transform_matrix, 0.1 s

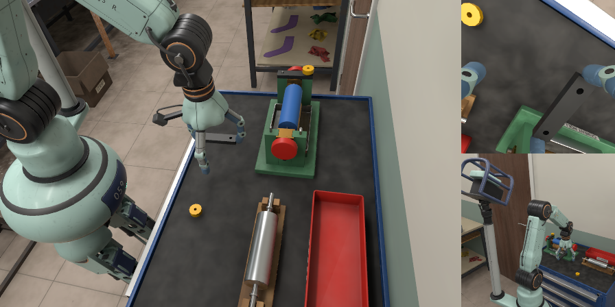R 412 -36 1062, 2 2 -100, 18 98 2, 104, tips 0 -65 147, 50 27 146, -50 28 146. Base. Camera 542 -523 1572, -13 67 -74, 99 6 -12
matrix: -0.984 0.177 0.018 0.412 0.178 0.984 0.020 -0.036 -0.014 0.023 -1.000 1.062; gripper: 0.104; thumb: 0.000 -0.065 0.147; index: 0.050 0.027 0.146; middle: -0.050 0.028 0.146
base: 0.000 0.000 0.000

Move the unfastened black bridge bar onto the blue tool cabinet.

matrix: -0.984 0.177 0.012 0.410 0.178 0.984 0.022 -0.036 -0.008 0.023 -1.000 1.007; gripper: 0.089; thumb: 0.000 -0.065 0.146; index: 0.031 0.024 0.145; middle: -0.031 0.024 0.145
